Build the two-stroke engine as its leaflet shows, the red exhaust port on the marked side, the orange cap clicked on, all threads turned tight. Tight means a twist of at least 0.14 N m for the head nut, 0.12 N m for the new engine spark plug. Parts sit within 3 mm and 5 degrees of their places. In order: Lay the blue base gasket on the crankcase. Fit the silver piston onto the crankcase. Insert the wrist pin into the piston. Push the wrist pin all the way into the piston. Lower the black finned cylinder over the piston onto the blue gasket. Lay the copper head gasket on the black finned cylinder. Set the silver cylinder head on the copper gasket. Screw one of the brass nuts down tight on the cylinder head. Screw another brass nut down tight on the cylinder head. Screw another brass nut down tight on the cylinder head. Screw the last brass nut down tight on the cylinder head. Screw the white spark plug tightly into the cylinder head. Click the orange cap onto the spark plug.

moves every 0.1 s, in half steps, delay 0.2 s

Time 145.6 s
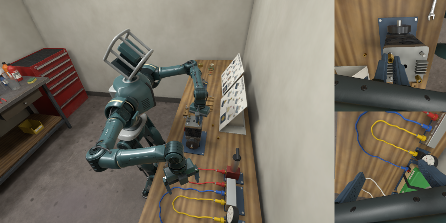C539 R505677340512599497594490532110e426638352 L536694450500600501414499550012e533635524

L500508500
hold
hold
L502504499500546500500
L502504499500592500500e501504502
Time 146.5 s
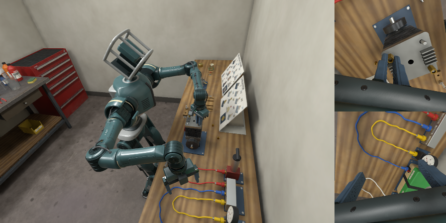C539 R505677340512599497594490532110e426638352 L536696450500600501462499592012e533638524

L502504499500612500500
L502504499500614500500
L502504499500612500500
L502504499500614500500e501506502
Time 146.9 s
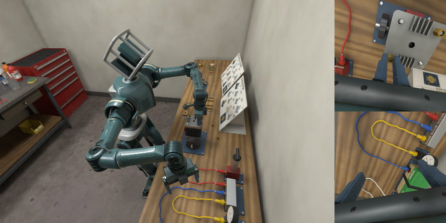C539 R505677340512599497594490532110e426638352 L536696450500600501533499594012e533639524

L502504499500614500500
L502504499501612502500
L502504499501614502500e501510498
L502504499500612500500
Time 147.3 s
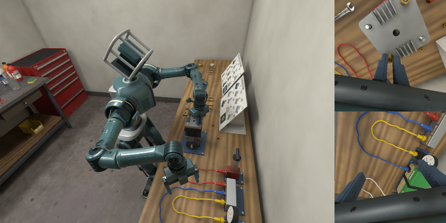C539 R505677340512599497594490532110e426638352 L536696450500600501596499529012e534642524

L502504499498614501500e501502502
L502504499500614500500
L500504500500614500500
L500502500500614500500
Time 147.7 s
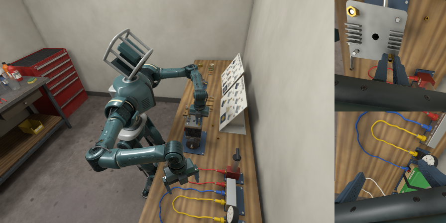C539 R505677340512599497594490532110e426638352 L536696450500600501586500448012e534642524

L500502500500612500500e501504502
L500502500500614500500
L500502500501614502500
L500502500501610502500e500502500
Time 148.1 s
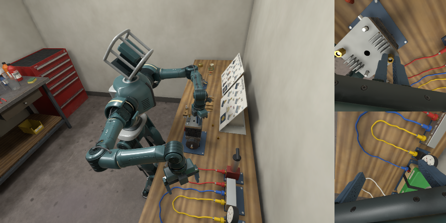C539 R505677340512599497594490532110e426638352 L536696450500600501529501404012e534644524

L500502500500612500500
L500502500500612500500
L500502500501612502500
L500502500501602502500e499498498
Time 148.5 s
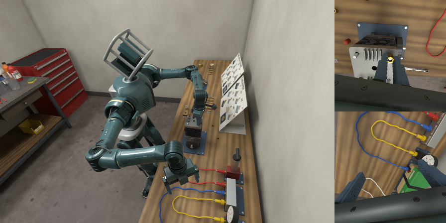C539 R505677340512599497594490532110e426637352 L536696450501600501448501415012e534644524

L500502500500564500500
hold
hold
L500502500500500500500
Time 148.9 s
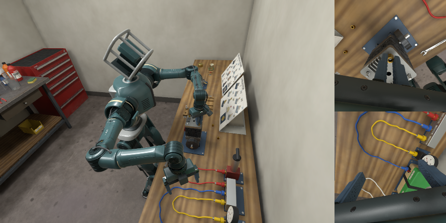C539 R505677340512599497594490532110e426638352 L536696450501600501405501469012e534644524

hold
L500502500500500500510
L500502500500500500508
hold
hold
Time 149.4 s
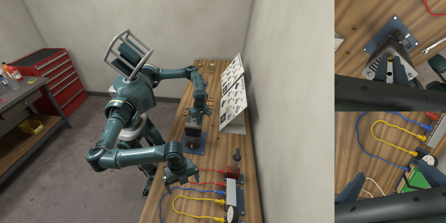C539 R505677340512599497594490532110e426638352 L536696450501600501405501470016e534644524

L500498500
L500490500
L502482499498492501500
L502486499498456501500
L500494500500416500500
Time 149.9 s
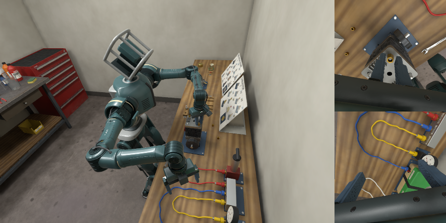C539 R505677340512599497594490532110e426638352 L536695450501600501405501469020e534644524

L500498500500396500500
L499500498500394500500e499494498
L500500500500392500500
L500500500500392500500
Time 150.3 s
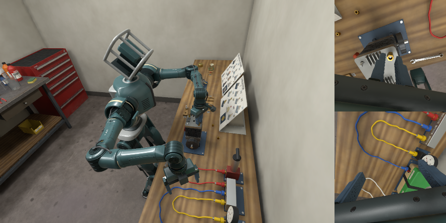C539 R505677340512599497594490532110e426638352 L536694449500600500440500420020e534643524

L500500500502392499500e499492502
L500500500502394499500
L500500500500392500500
L500500500500392500500e499494504
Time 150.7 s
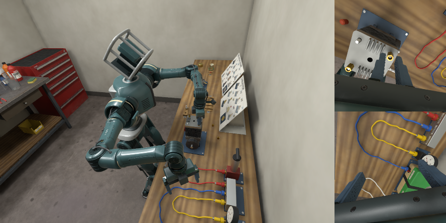C539 R505677340512599497594490532110e426638352 L536694449500600501507501400020e534642524

L500500500500394500500
L500500500500394500500
L500500500500392500500e499492498
L500500500500394500500
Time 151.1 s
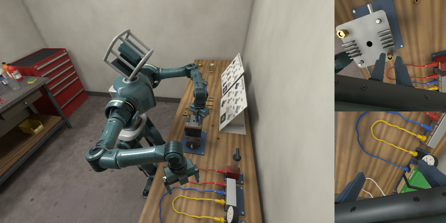C539 R505677340512599497594490532110e426638352 L536694449500600501583500444020e534641524

L500500500500392500500
L500500500500392500500e499490502
L500500500500392500500
L500500500500392500500
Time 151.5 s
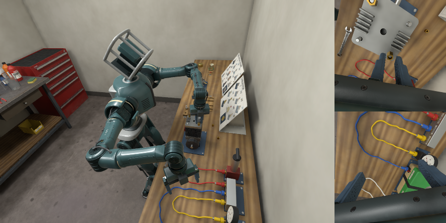C539 R505677340512599497594490532110e426638352 L536694449500600500598500521020e533639525

L500500500500394500500e498488501
L500500500500394500500
L500500500500394500500
L500500500500394500500
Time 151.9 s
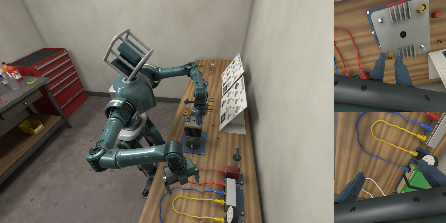C539 R505677340512599497594490532110e426638352 L536694449500600500552499585020e533637525

L500500500500392500500e498488499
L500500500500394500500
L500500500500392500500
L500502500500400500500
